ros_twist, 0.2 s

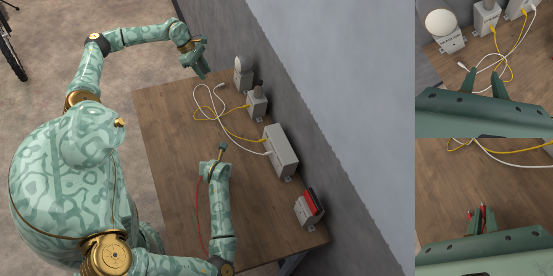R 464 83 49, 16 56 -81, 94 -34 -5, 11. L 544 453 140, 42 -42 -81, -71 -70 -1, 34. Base. Camera 241 -530 1226, 17 52 -84, 95 -30 0

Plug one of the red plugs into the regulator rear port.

right_twist: {linear: {x: 0.088, y: -0.047, z: 0.090}, angular: {x: 0.15, y: 0.29, z: -0.89}}
right_gripper: {position: 0.000}
left_twist: {linear: {x: 0.000, y: 0.000, z: 0.000}, angular: {x: 0.00, y: 0.00, z: 0.00}}
left_gripper: {position: 0.034}
cmd_vel: {linear: {x: 0.000, y: 0.000}, angular: {z: 0.00}}
